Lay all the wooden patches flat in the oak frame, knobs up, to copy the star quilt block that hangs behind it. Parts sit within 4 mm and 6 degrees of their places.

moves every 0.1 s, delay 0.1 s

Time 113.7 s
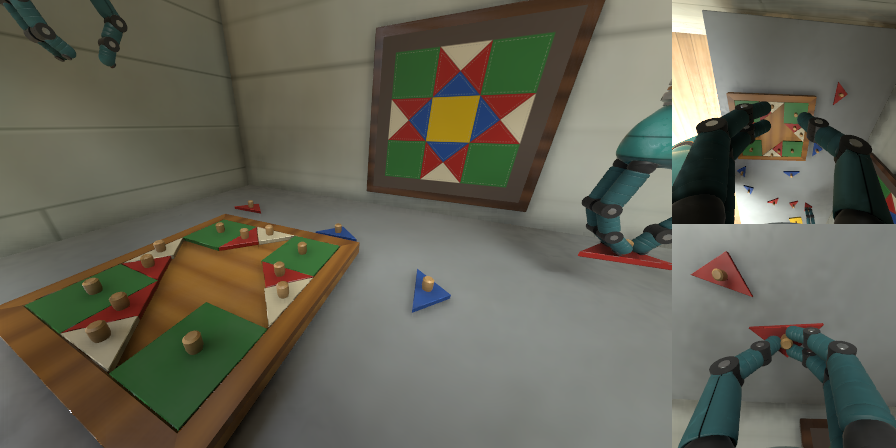C524 R583530311500600500407500536004t500489646i512510647m488510647e615464244 L413476347500600500543500590029t500524646i512478647m488478647e378439284

R435498494
R434499494
R435501494500501501500
R434500494
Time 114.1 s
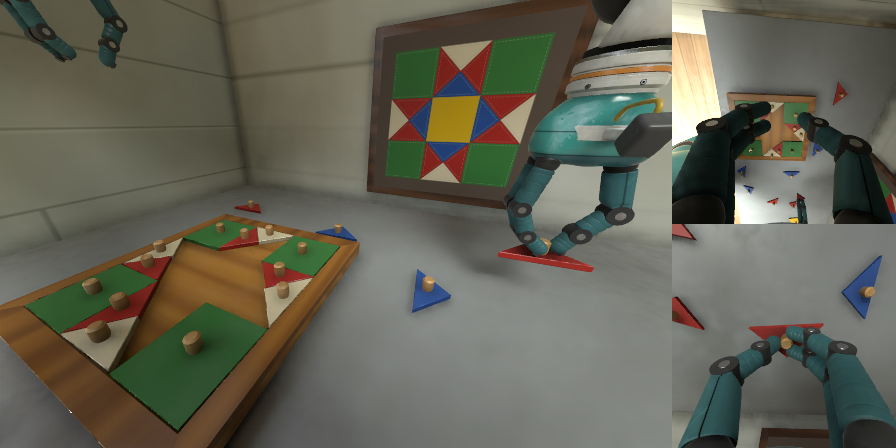C524 R555530308500600500407500538004t500489646i512510647m488510647e606465254 L413477347500600500543500590029t500524646i512478647m488478647e378439284

R434500494500501500500e465500529
R434500494500501500500e461499528
R434499494500501501500e458500527
R434499494500501501500e454501525
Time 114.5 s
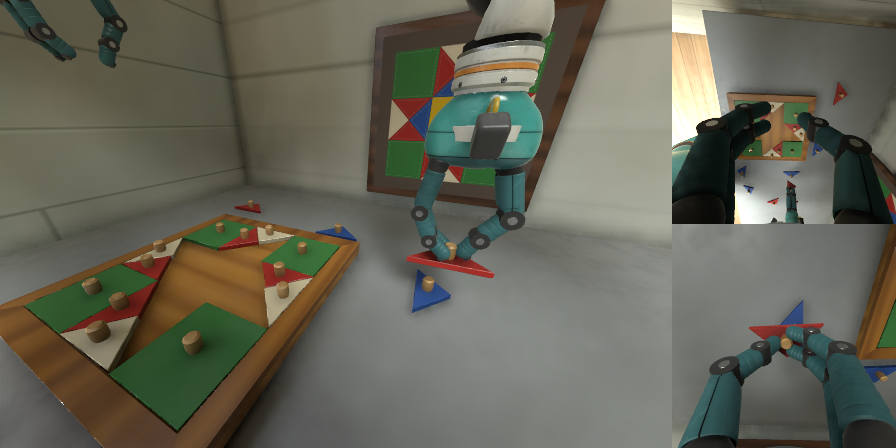C524 R526529306500600500408500539004t500489646i512510647m488510647e589465266 L413477347500600500543500590029t500524646i512478647m488478647e378439284

R434501494
R435499495500501500500
R435500494
R438500494501501501500
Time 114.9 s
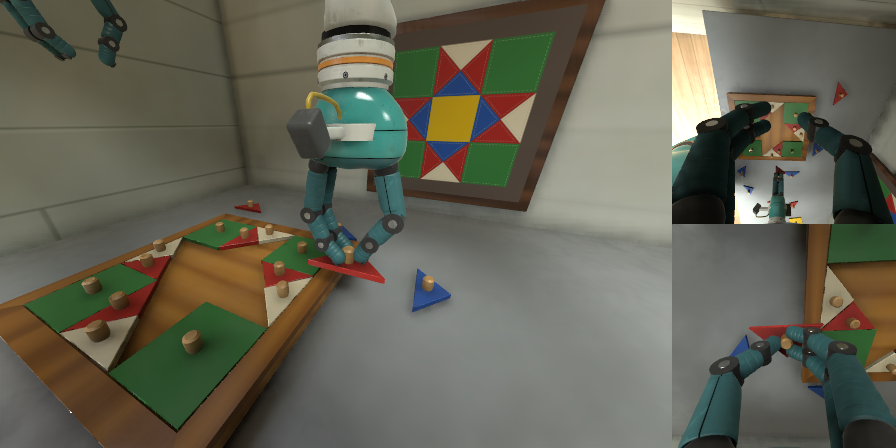C524 R498529303501600499409501541004t500489646i512510647m488510647e566466274 L413476347500600500543500590029t500524646i512478647m488478647e378439284

R442502494501501501500e448500506
R451507496
R461511496
R478508498500501501500
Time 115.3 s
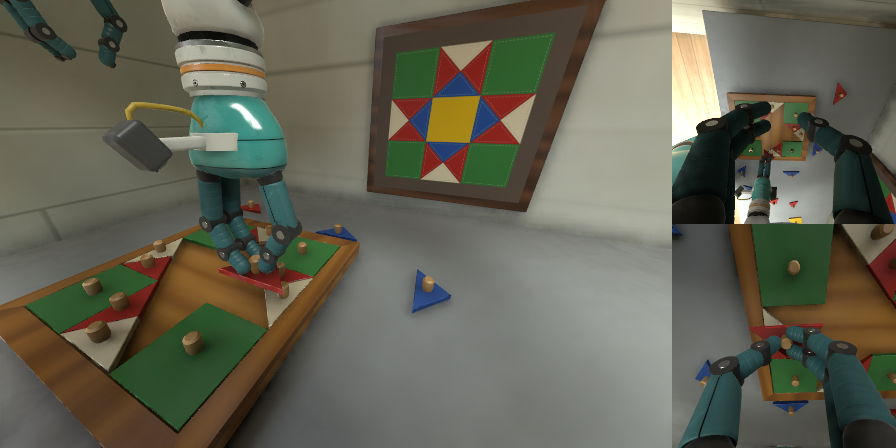C524 R476533300500600499409501541004t500489646i512510647m488510647e546468276 L413477347500600500543500590029t500524646i512478647m488478647e378439284

R493502500
hold
hold
R501509499
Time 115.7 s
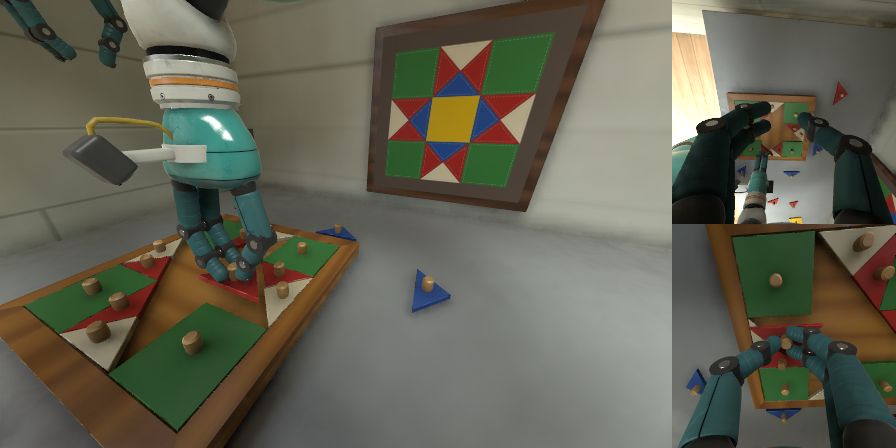C524 R474533300500600500409500542004t500489646i512510647m488510647e544468275 L413477347500600500543500590029t500524646i512478647m488478647e378439284

R502518498
R501518498
R501514499
R502509497
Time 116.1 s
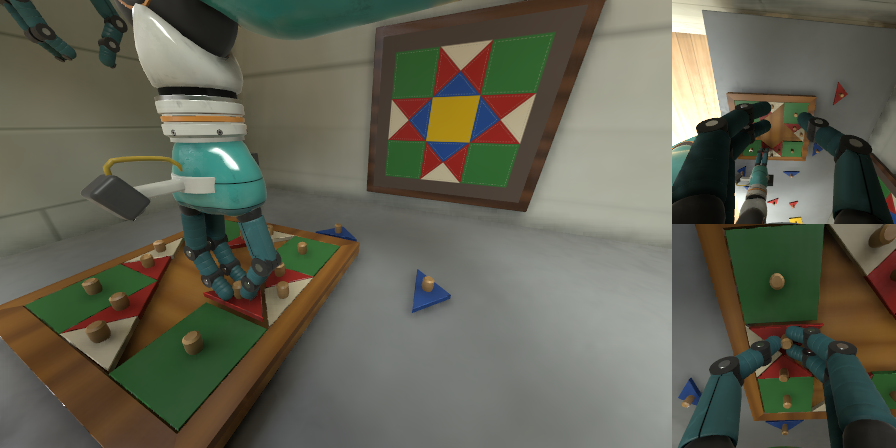C524 R474540300500600500409500542004t500489646i512510647m488510647e544472275 L413477347500600500543500590029t500524646i512478647m488478647e378439283

R504505495
R503502496
hold
hold
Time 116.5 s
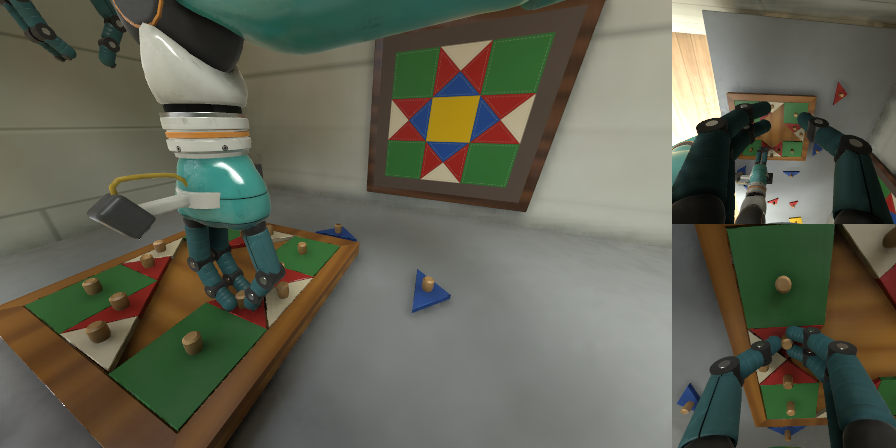C524 R475541298500600500409500542004t500489645i512510647m488510647e546473275 L413477347500600500543500590029t500524646i512478647m488478647e378439283

Rt500502499i500498499
R500499500t500501500i500499500m500499500
Rt500499500i500501500m500501500
Rt500498500i500502500m500502500
R500499500t500496500i500504500m500504500
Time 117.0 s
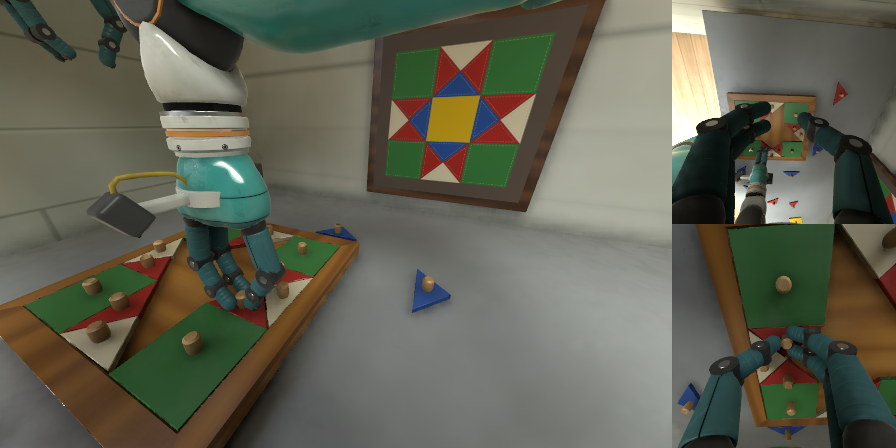C524 R475541298500600500409500542006t500488646i512511647m488511647e546473275 L413477347500600500543500590029t500524646i512478647m488478647e378439283

R500496500t500495500i500505500m500505500
R500487500t500490500i500511500m500511500
R503480500500499500500i500509500m500509500
R518481499500493500500i500506500e518485502
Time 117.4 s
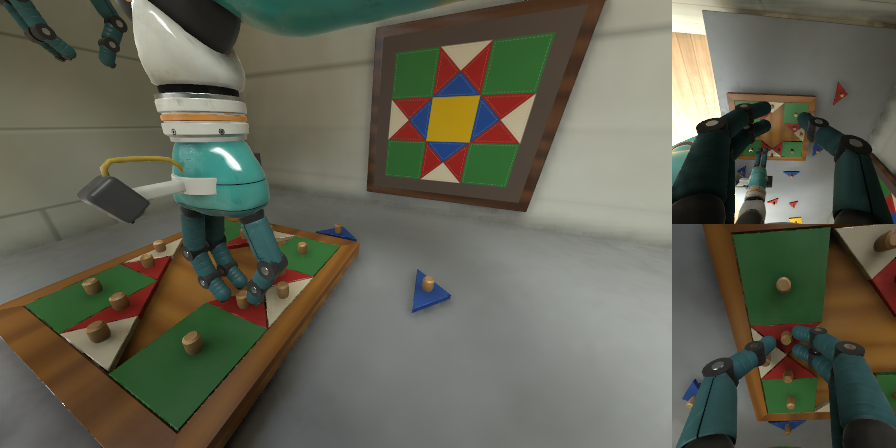C524 R476536298499600500409500542024t500479646i512520647m488520647e547470275 L413477347500600500543500590029t500524646i512478647m488478647e378439283

R535486497500487500500
R548493496500484500500t500499500
R555497496500483500500
R560500495499483499500
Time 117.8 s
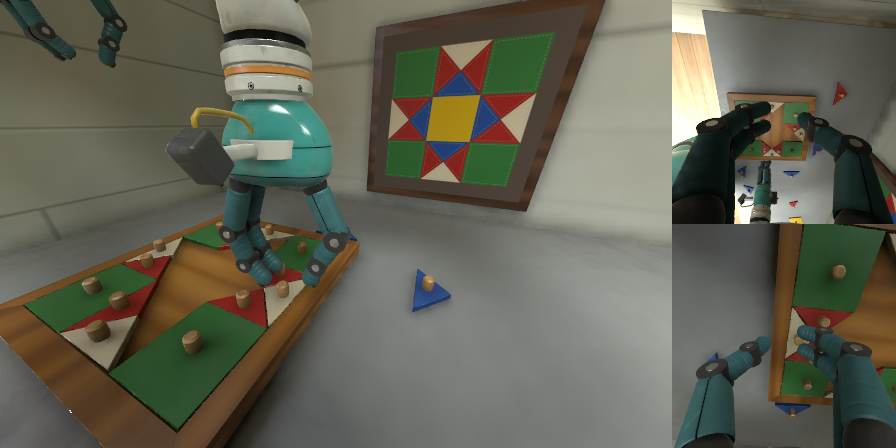C524 R495532297499600501402499521029t500477646i512522647m488523647e566467274 L413476347500600500543500590029t500524646i512478647m488478647e378439284

R562500495499484499500
R562500495499484500500e555495479
R562500495499484500500e552494475
R562500495500484500500e549495471
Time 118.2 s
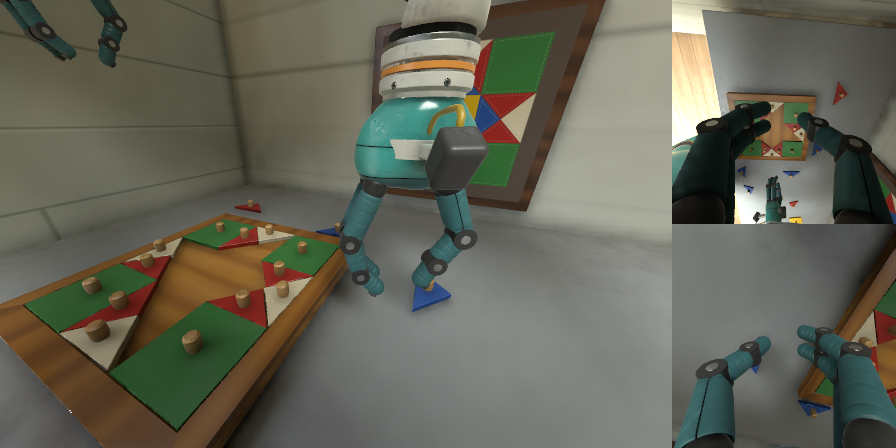C524 R522532295500600500400500496029t500477646i512523647m488523647e591465265 L413476347500600500543500590029t500524646i512478647m488478647e378439284

R562500495500483500500
R563501495499483499500
R563500495499484499500
R563500495500484500500
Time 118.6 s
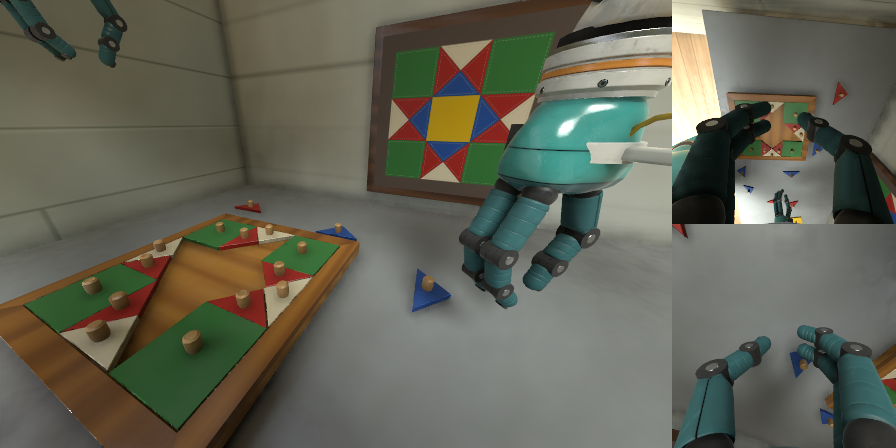C524 R549532293500600500404500471029t500477646i512523647m488523647e610464250 L413476347500600500543500590029t500524646i512478647m488478647e378439284

R563500495500483500500
R562500495499483500500e525492462
R562500495499483500500e521491463
R560501495500483499500
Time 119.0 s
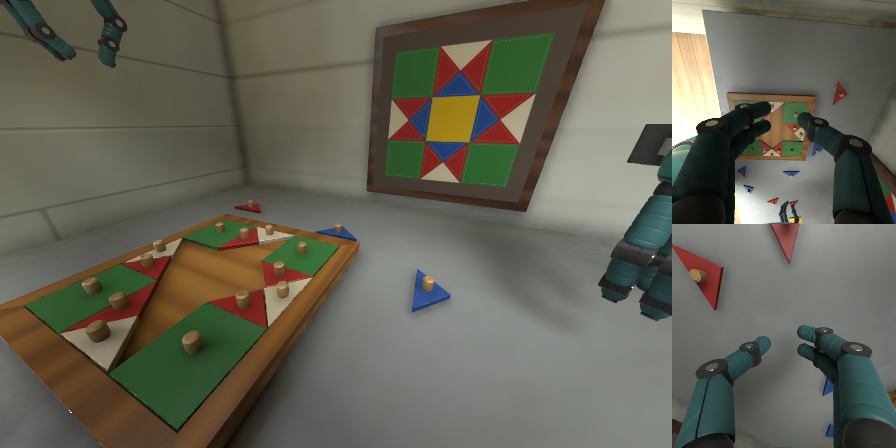C524 R577532291499600500414499448029t500477646i512523647m488523647e622461232 L413477347500600500543500590029t500524646i512478647m488478647e378439283

R555503495500483499500
R548506497500483500500
R538509497500485500500
R521507498500491500500
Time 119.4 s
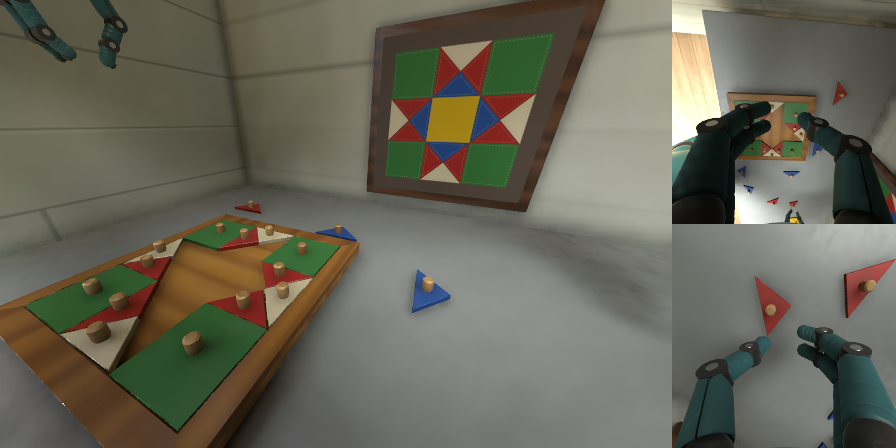C524 R598535289500600500429500429029t500477646i512523647m488523647e627462222 L413477347500600500543500590029t500524646i512478647m488478647e378439283

hold
hold
hold
hold
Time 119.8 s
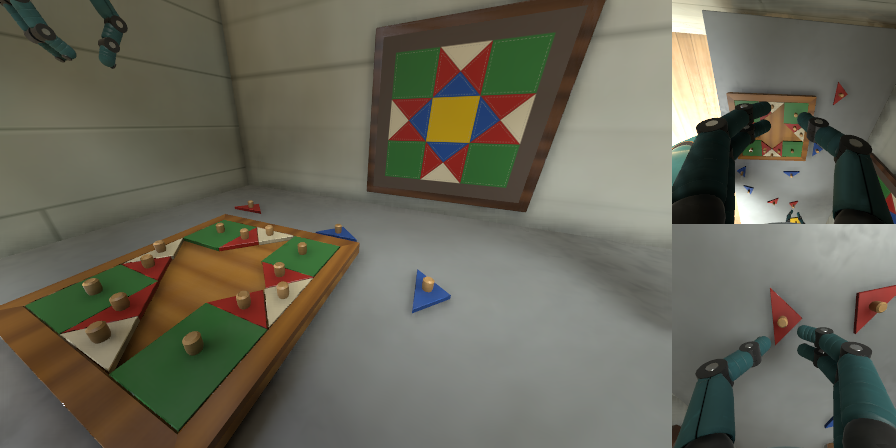C524 R600535289500600500431500428029t500477646i512523647m488523647e627462221 L413477347500600500543500590029t500524646i512478647m488478647e378439283

R505512498t500505500i500495500m500495500
R509523496i500494500m500494500
R507524497t500505500
R503517499t500505500i500494500m500494500
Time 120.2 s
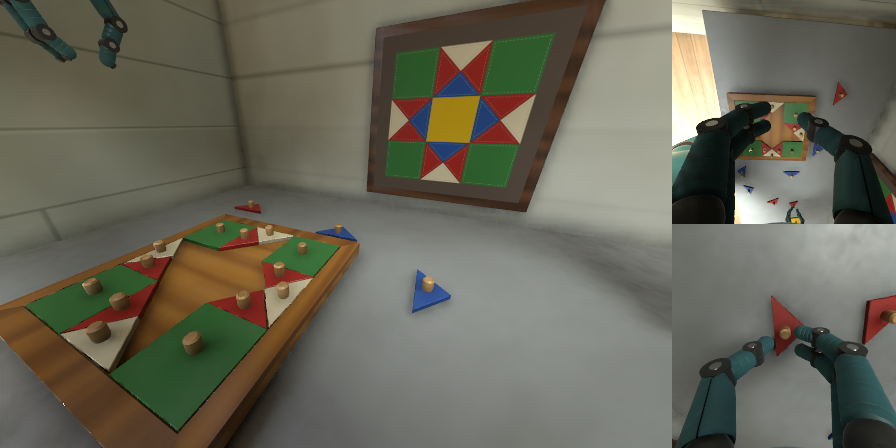C524 R602542288500600500431500428019t500481646i512518647m488518647e627465220 L413477347500600500543500590029t500524646i512478647m488478647e378439283

R500509500t500505500i500494500m500494500
Rt500505500i500494500m500494500
Rt500505500i500494500m500494500
Rt500505500i500494500m500494500
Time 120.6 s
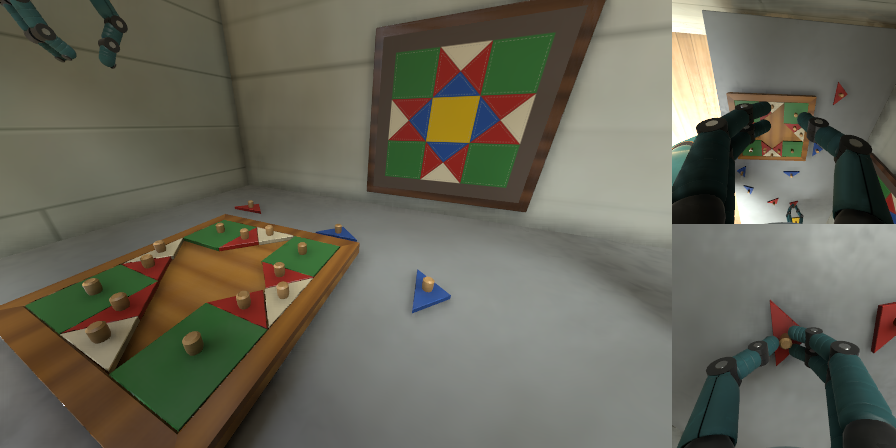C524 R602545288500600500431500428007t500487646i512511647m488511647e627466221 L413477347500600500543500590029t500524646i512478647m488478647e378439283

Rt500501500i500499500m500494500
Rt500502499i500497499m500498499
Rt500504498i500496498m500498498
R501499500t500505498
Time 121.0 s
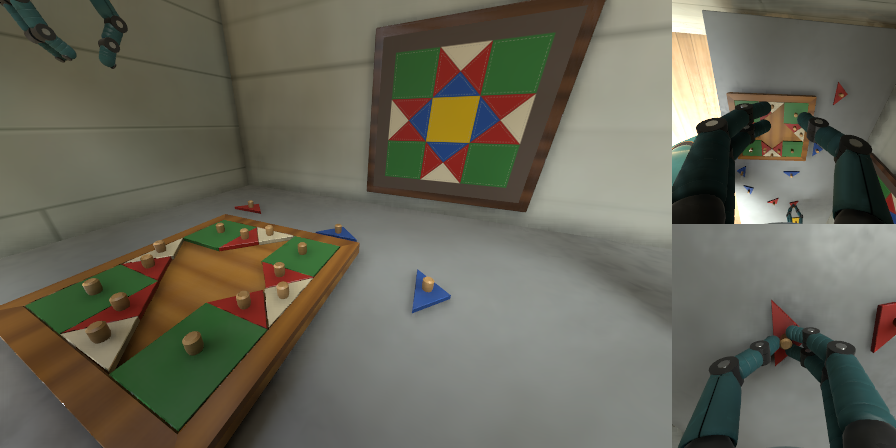C524 R602545288500600500431500428005t500488646i512510647m488509647e627466220 L413477347500600500543500590029t500524646i512478647m488478647e378439283

R500491500e500492500
R498480500
R489472501500505499500
R478469501500511500500
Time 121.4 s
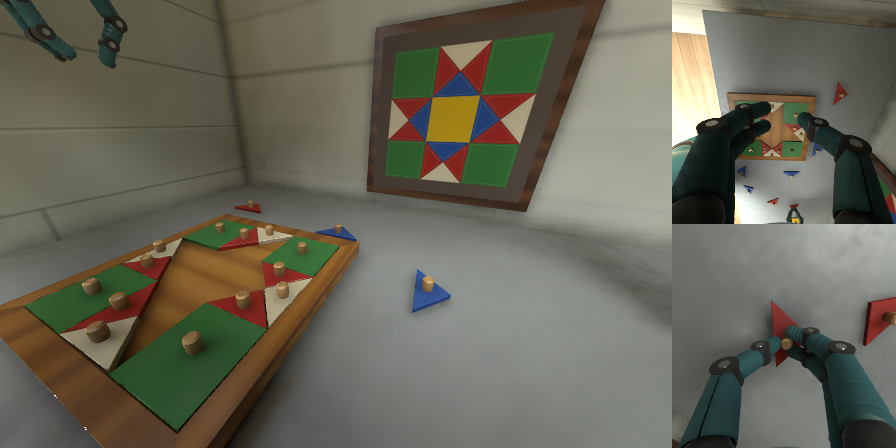C524 R600537288500600500429500430004t500488646i512510647m488509646e627462220 L413477347500600500543500590029t500524646i512478647m488478647e378439284

R463476502500513500500
R450486502500514500500
R442494502500513500500e488499529
R439497502500513500500e483500535
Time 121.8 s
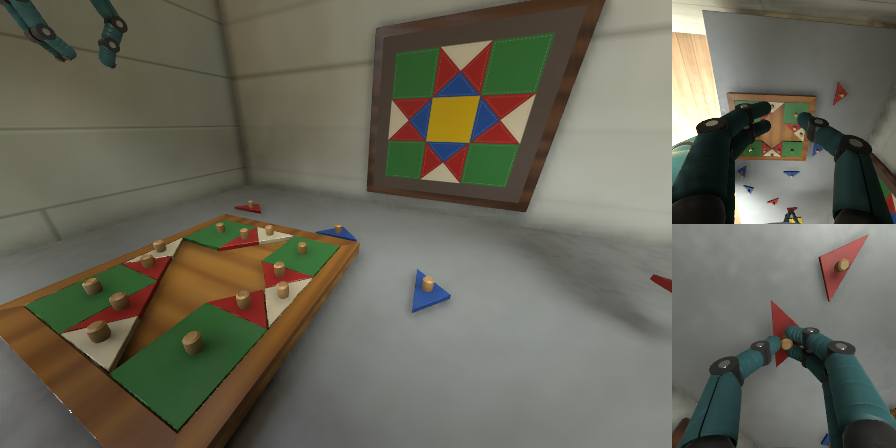C524 R580530289500600501416501445004t500488646i512510647m488509646e624460229 L413477347500600500543500590029t500524646i512478647m488478647e378439284

R437500502500514500500e479503539
R437500502500514500500
R437500502500514500500
R438499503500514500500
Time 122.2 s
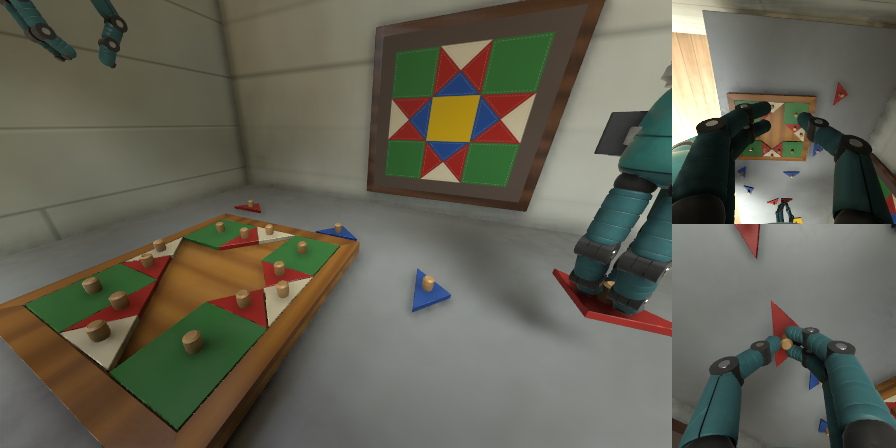C524 R553529289501600500407501463004t500488646i512509647m488509646e613461246 L413476347500600500543500590029t500524646i512478647m488478647e378439284

R438500502500514501500
R437500502500514501500e458502537
R438500502500513500500e454500535
R438500502500513500500e450502532
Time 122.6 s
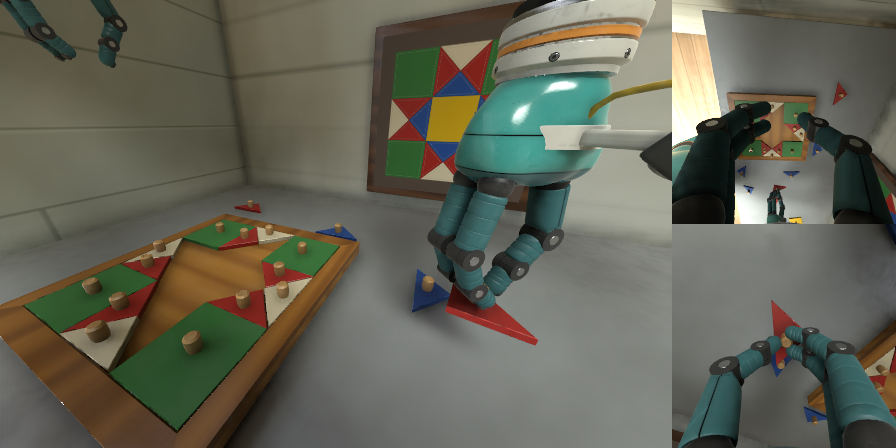C524 R526530290501600500401501483004t500489646i512509647m488509646e594463263 L413477347500600500543500590029t500524646i512478647m488478647e378439284

R438501502500514500500e448504528
R438499503501514501500e446502523
R438500502501513501500
R438500502501513500500
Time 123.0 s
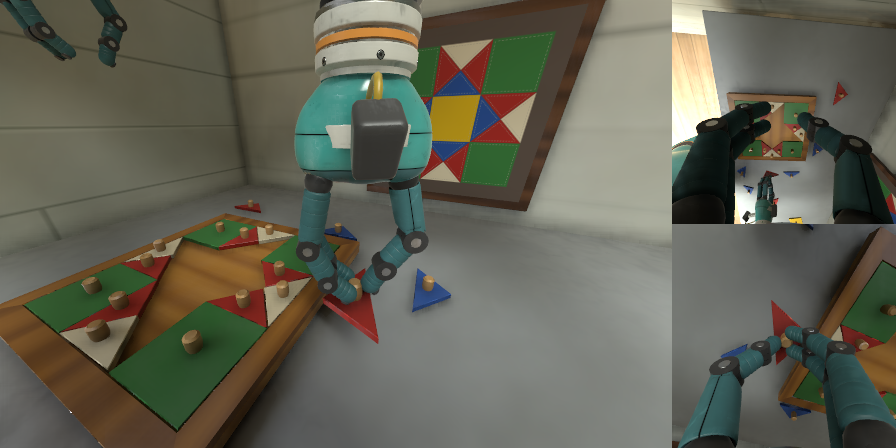C524 R498530291500600500400500504004t500489646i512509647m488509646e570464273 L413476347500600500543500590029t500524646i512478647m488478647e378439284

R438500502501514500500
R438500502501514501500
R440501502500513501500
R445503502500513501500e445500495
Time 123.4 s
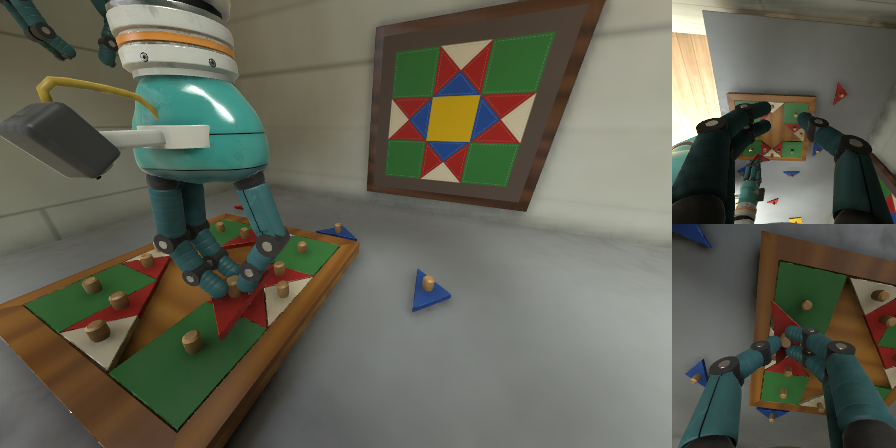C524 R471530292501600499403501524004t500489646i512509647m488509646e544466276 L413476347500600500543500590029t500524646i512478647m488478647e378439284

R453507502501513500500
R463510502501512500500
R479507501501508501500
R494502501
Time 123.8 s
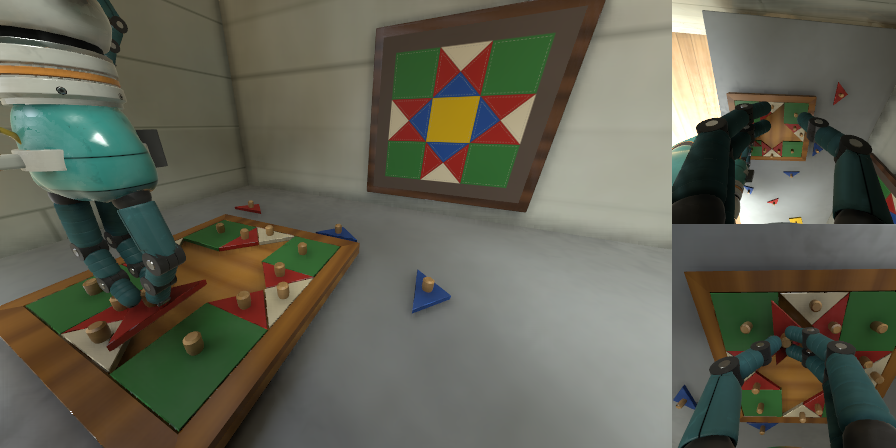C524 R455534292501600499408501540004t500489646i512509647m488509646e527468272 L413477347500600500543500590029t500524646i512478647m488478647e378439284

hold
R501500500
R500501500
R500508501
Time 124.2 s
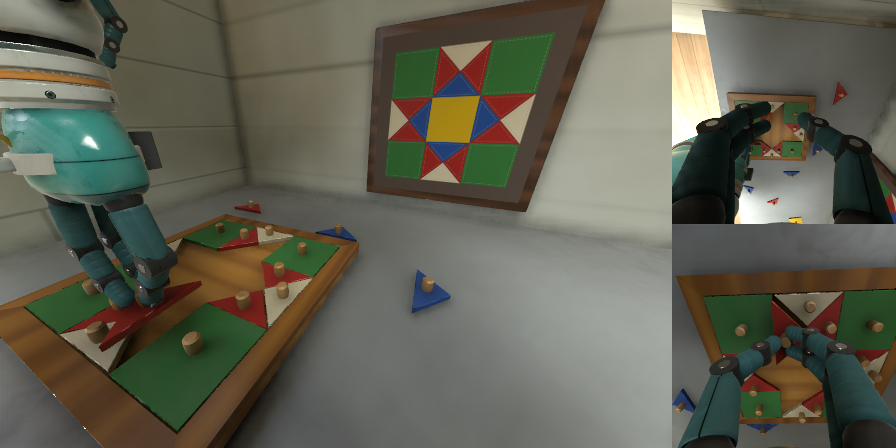C524 R455534292500600500408500540004t500489646i512509647m488509646e527468272 L413477347500600500543500590029t500524646i512478647m488478647e378439283

R501515502500499500500
R501516501
R501514500
R501509498
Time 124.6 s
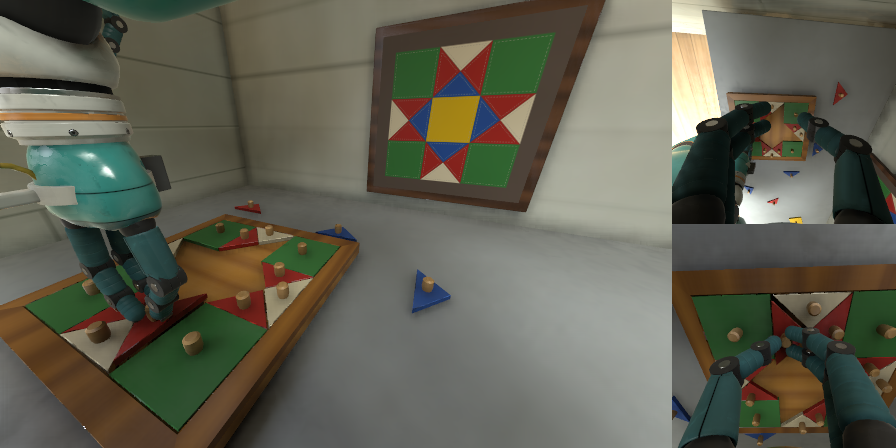C524 R456540292500600500408500540004t500489646i512509647m488509646e527471272 L413477347500600500543500590029t500524646i512478647m488478647e378439283

R501505496
R501502496
R500502497
hold
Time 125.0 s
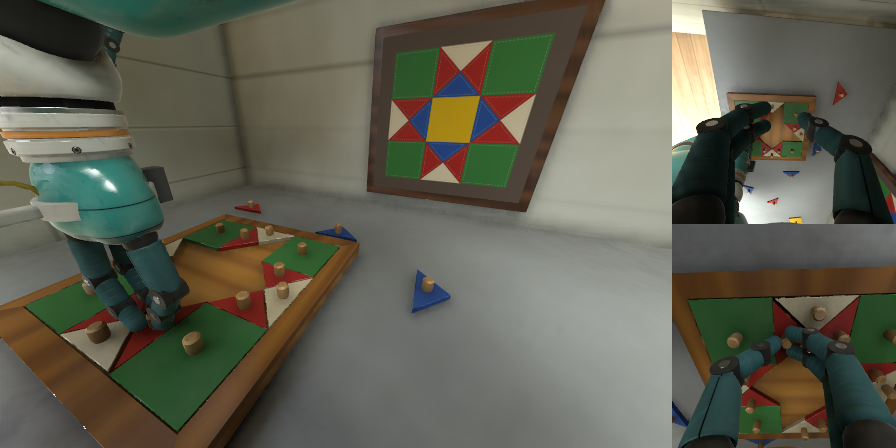C524 R456541291500600500408500540003t500489645i512509647m488510646e527472272 L413477347500600500543500590029t500524646i512478647m488478647e378439283

hold
R500501499t500503499i500498499m500498500
R500500499t500501500i500499500m500499500
Rt500499500i500501500m500501500
Rt500498500i500502500m500502500
R500499499t500496500i500504500m500504500
R500497499t500495500i500505500m500505500
R500488500t500490500i500513500m500512500
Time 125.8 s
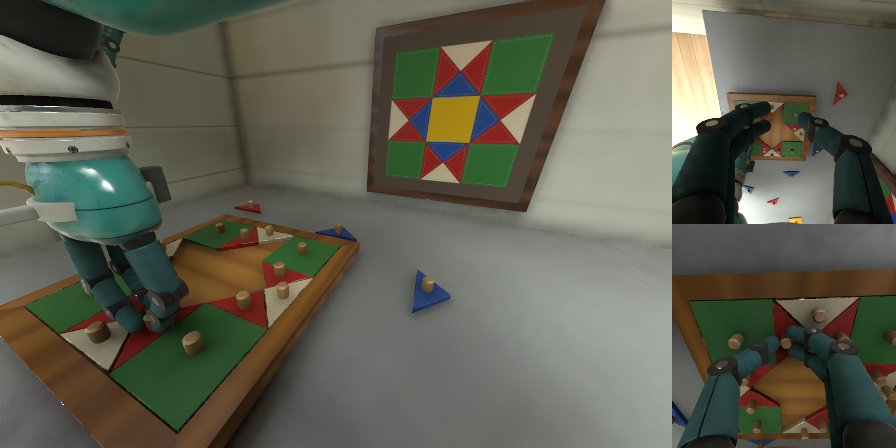C524 R456540291500600500408500539011t500485646i512513647m488513647e527472272 L413477347500600500543500590029t500524646i512478647m488478647e378439283

R503479500i500510500m500509500
R516475497
R532477493e536483509 L503500499500499499500
R544476490 L517502492500497500500
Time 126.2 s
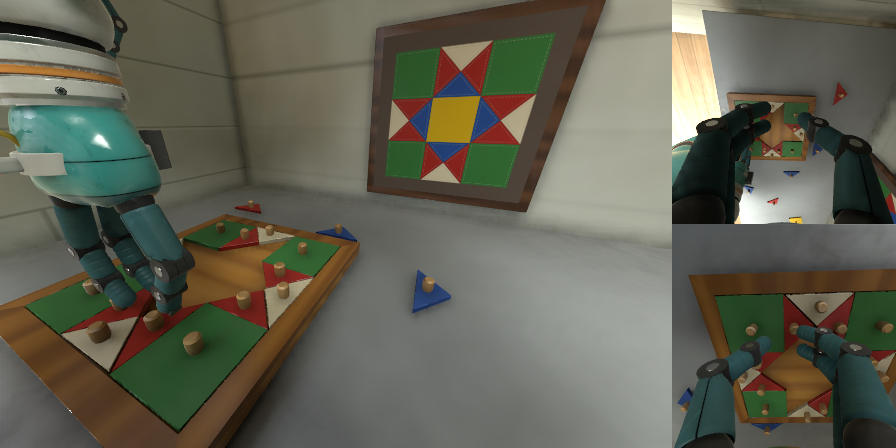C524 R463531290500600500408500539028t500477646i512522647m488522647e536466275 L413477347500600500542500591029t500524646i512478647m488478647e378439283

R550474487 L533505484500496500500
R553472486 L546507478500495500500
R556472485 L552509475500495500500
R557472485e557483491 L555511474500495500500
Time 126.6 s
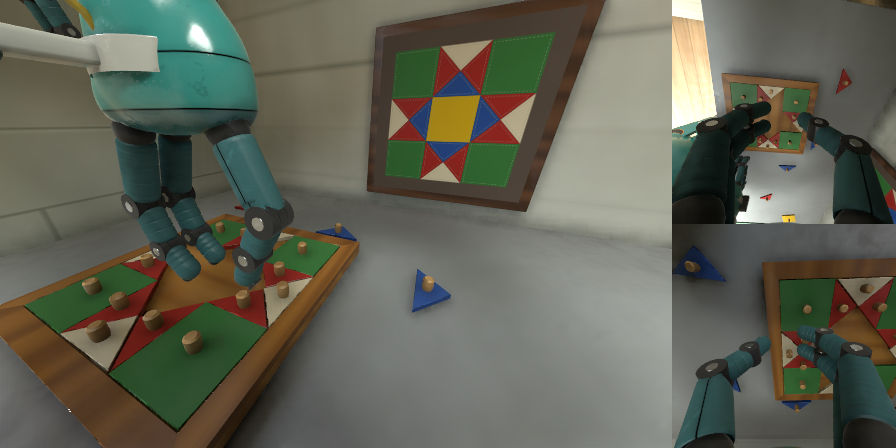C524 R485519284500600501408499539029t500477646i512523647m488522647e560459275 L431479338500600501536500593029t500524646i512478647m488478647e379439286

R558472485e557483486 L557512473500494499500
R558474484e556485481 L558512472499494499500
R559475484 L559513471499495499500e526502532
R559475484 L559514472500495499500e531500533
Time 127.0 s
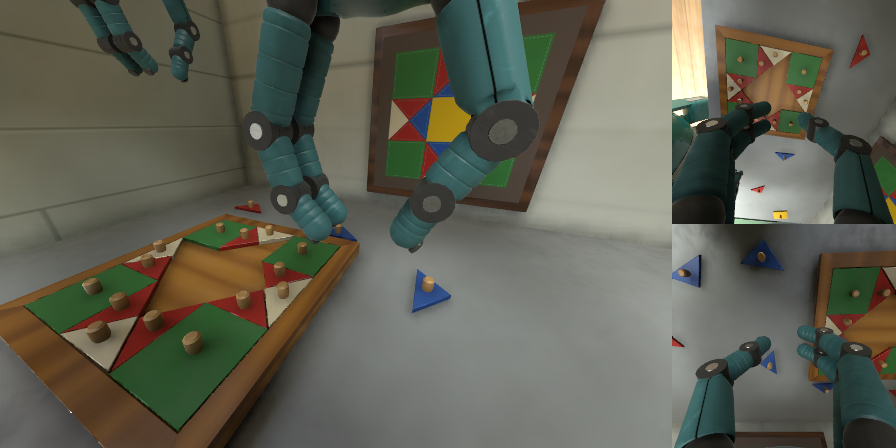C524 R511507277500600501408499539029t500477646i512523647m488522647e585452267 L457485326500600500528500596029t500524646i512478647m488478647e388441298

R559476483 L557515473500494500500
R559477482 L557516473499494500500
R560479483 L557517473499494499500
R561479483 L558517473500494499500e554504531
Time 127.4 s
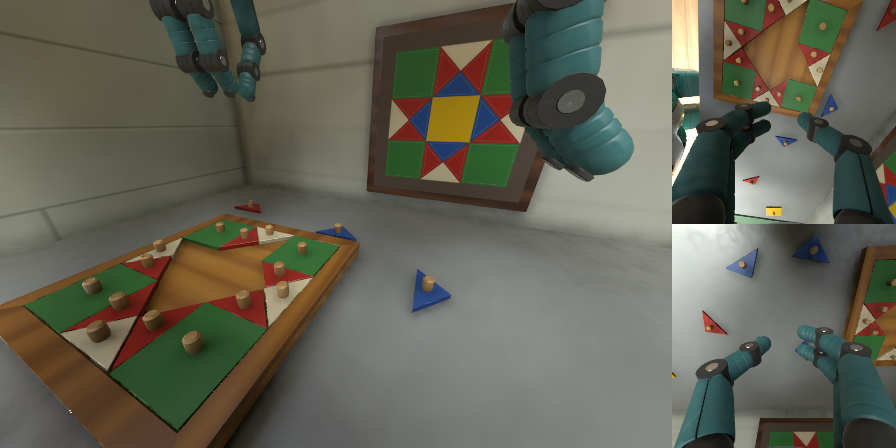C524 R536497270500600501408499539029t500477646i512523647m488522647e608449249 L482492314499600500520500598029t500524646i512478647m488478647e407442314

R560480482 L556518473500495499500e559501525
R560481481 L557519472500495499500
R559482481499500500500 L556519473500494499500
R560484482 L555520474500494499500
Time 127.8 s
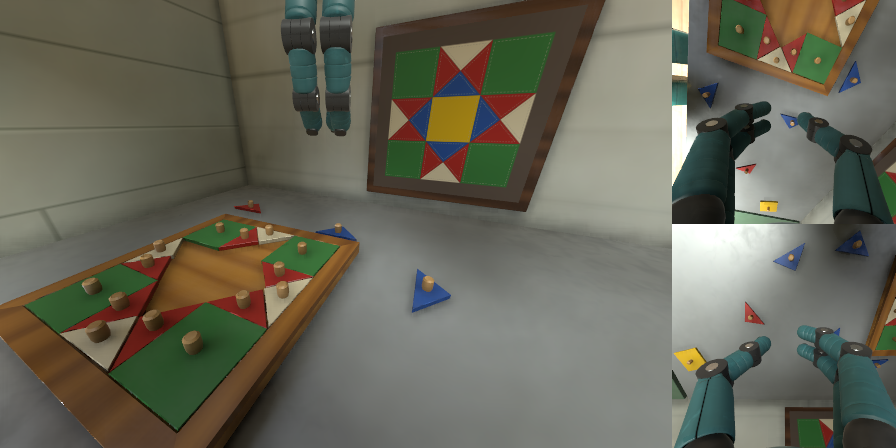C524 R562489262500600501408499539029t500477646i512523647m488522647e624447222 L506500302499600501512499599029t500524646i512478647m488478647e435444324

R560484482 L556521474500495499500
R560485481e507491434 L555522473499495499500
R561486480e501490435 L555522473499495499500
R561488479e495491443 L555523474500494499500
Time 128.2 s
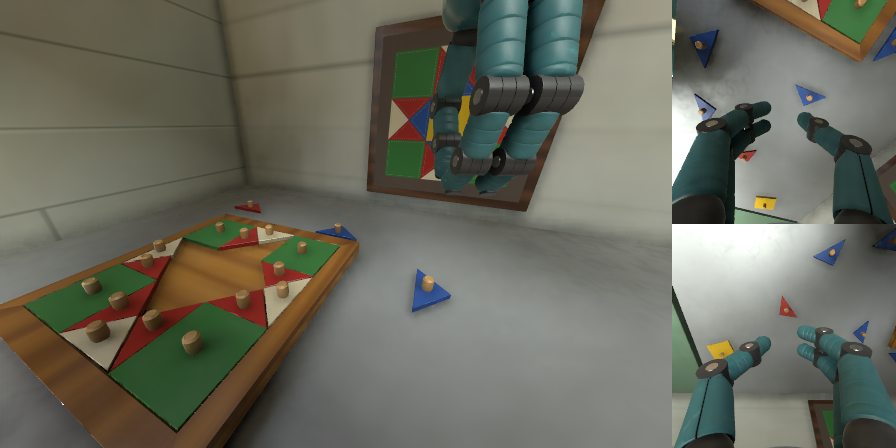C524 R589482254499600501408499539029t500477646i512523647m488522647e629444193 L530510290500600500504500600029t500524646i512478647m488478647e463449324

R560489479499500499500e492491450 L555524474501494499500
R560490480 L554525474500495499500
R561491480 L555525474500495499500
R558493480 L554525475500495499500
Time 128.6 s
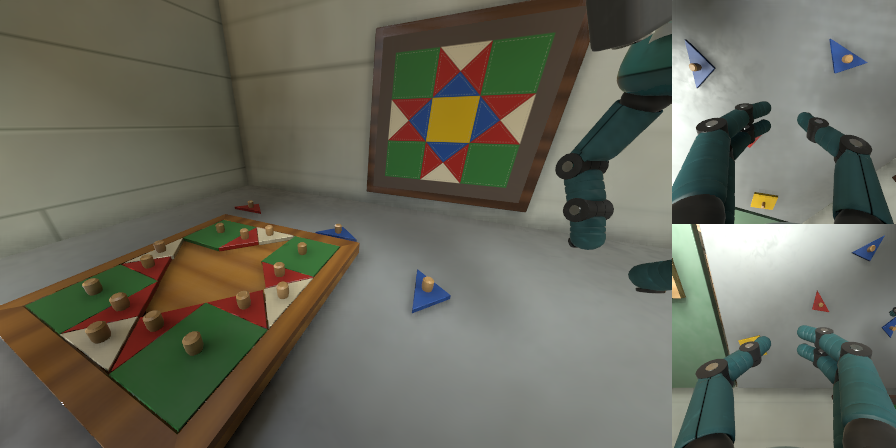C524 R616478245500600500408500540029t500477646i512523647m488522647e624440173 L554521278499600500495500600029t500524646i512478647m488478647e489455314

R554494480 L553526475500495499500
R547496483 L551526477500495499500
R538497487 L548525478500495499500
R522498493 L542522481500495499500
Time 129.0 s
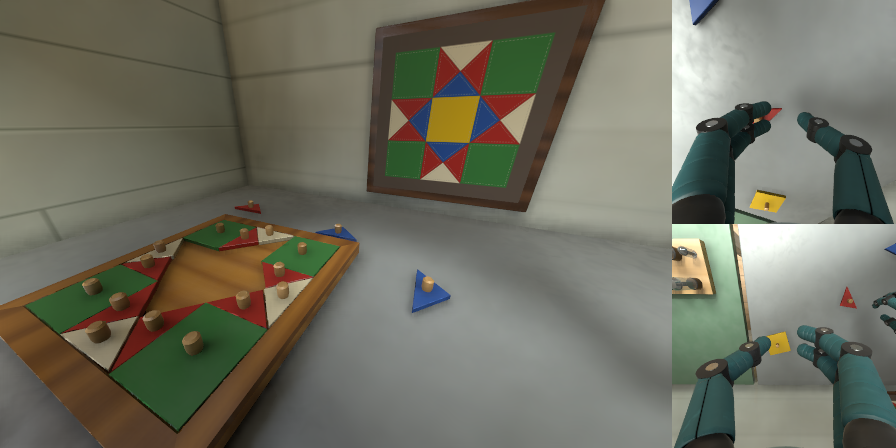C524 R636476237500600500408500539029t500477646i512523647m488522647e622438167 L576532267499600500488500599029t500524646i512478647m488478647e508464297

L533517486500495499500
R500500500 L519510493
R499500500 L506503498
hold
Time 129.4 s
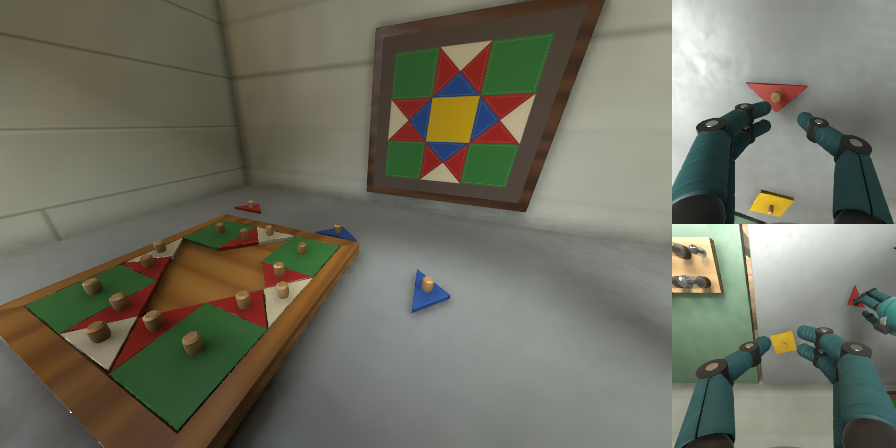C524 R638475236500600500408500539029t500477646i512523647m488522647e622438167 L585537263499600500483500599029t500524646i512478647m488478647e515467287

hold
hold
hold
L495510496t500494500i500505500m500506500
L490520492
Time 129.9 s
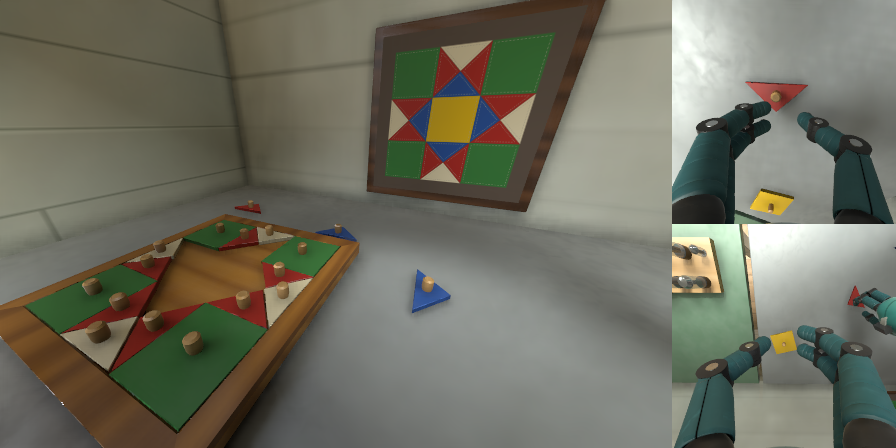C524 R638475236501600500408500539029t500477646i512523647m488522647e622438167 L585537262500600500483500599029t500524646i512478647m488478647e515468287

L493522494t500494500i500505500m500506500
L498518497500499500500t500494500i500505500m500506500
L500510499t500494500i500505500m500506500
Lt500494500i500505500m500506500
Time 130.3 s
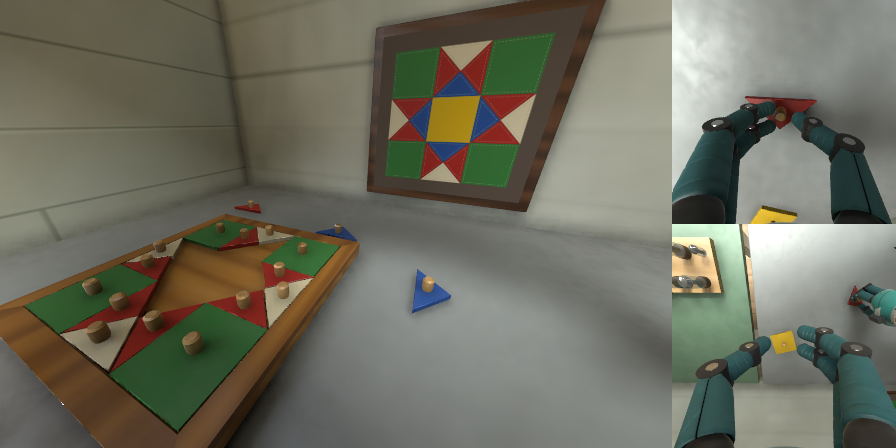C524 R638475236501600500408500539029t500477646i512523647m488522647e622438167 L583546260500600500483500598014t500515646i512484647m488485647e514472287

L500500500t500494500i500505500m500506500
Lt500494500i500505500m500506500
Lt500499499i500501499m500506499
Lt500496497i500503498m500503498
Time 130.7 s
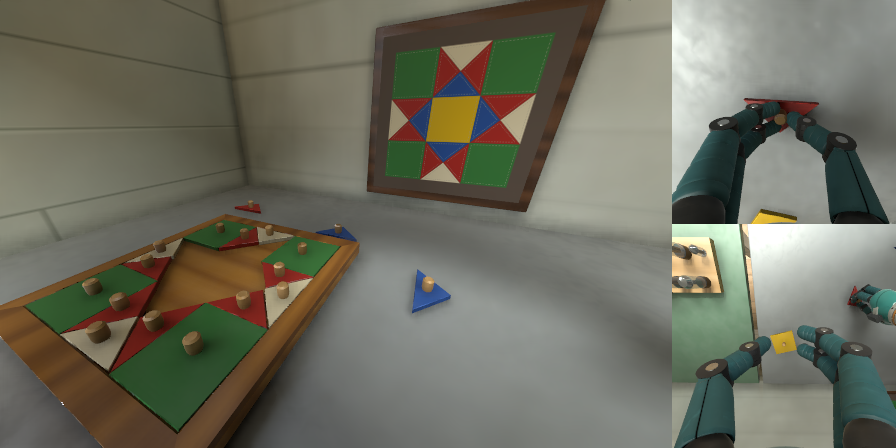C524 R638475236501600500408500539029t500477646i512523647m488522647e622438167 L583546260500600500482500598004t500511647i512488647m488491648e514472288

Lt500495497
L500499500i500504499m500501499
L500490500
L498480501500502500500
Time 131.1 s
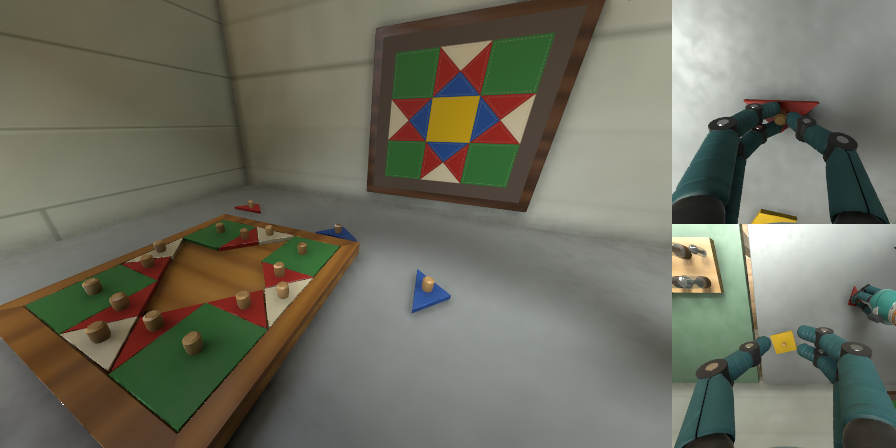C524 R638475236500600500408500539029t500477646i512523647m488522647e622438167 L583545260500600500483500598004t500510645i512488647m488491647e514471288

L489472505500510500500
L478469511500519500500
L464476518500523500500
L452487524500524501500
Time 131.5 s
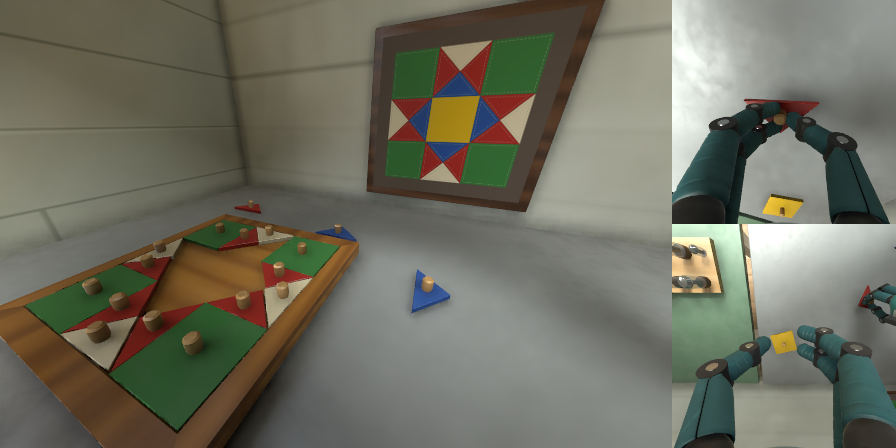C524 R638475236500600500408500539029t500477646i512523647m488522647e621438167 L576533263501600500502500600004t500510645i512488647m488491647e507463299

L444495528500524501500
L441499529500524501500
L439501529500524501500
L440501529500524501500
